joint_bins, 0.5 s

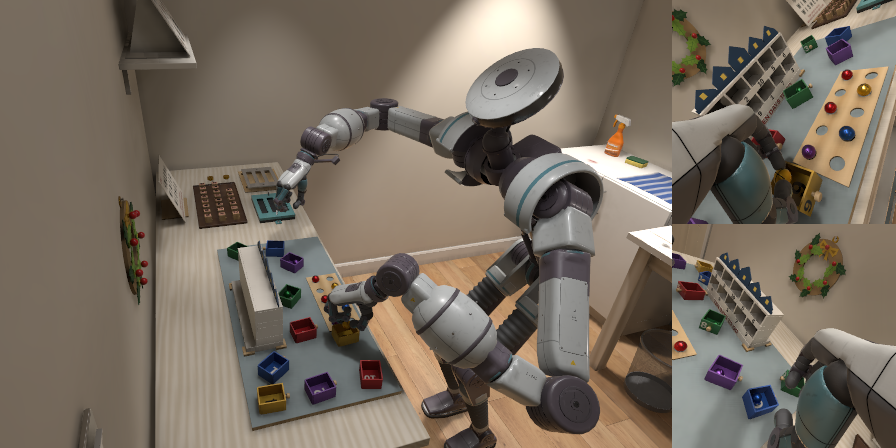R joints 96 81 -66 122 77 -46 13, 660 -330 152, 12 7 -99, 85 50 14, 18, tips 24 32 133, 25 85 135, 9 55 92. L joints 58 46 -28 128 52 -79 13, 622 160 60, 2 -2 -100, -80 61 -3, 6, tips 24 -38 133, 27 -74 136, 9 -54 80. Torso joints 385. Base. Camera 972 1013 909, -29 -81 -51, -95 31 5

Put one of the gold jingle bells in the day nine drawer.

128 128 128 128 128 128 128 38 128 128 128 128 128 128 128 128 128 127 128 128 127 127 129 127 0 128 128 128 128 128 128 128 127 128 128 128 128 128
